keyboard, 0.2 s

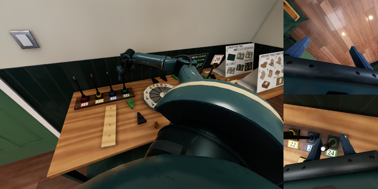R -139 362 629, -33 87 37, 75 0 66, 48. L -473 285 -277, 0 100 0, -50 0 -86, 110. Base. Head -53 40. Camera 505, 0 64 77, 100 0 0

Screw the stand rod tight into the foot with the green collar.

R> d1 f17 s1 i10 j9
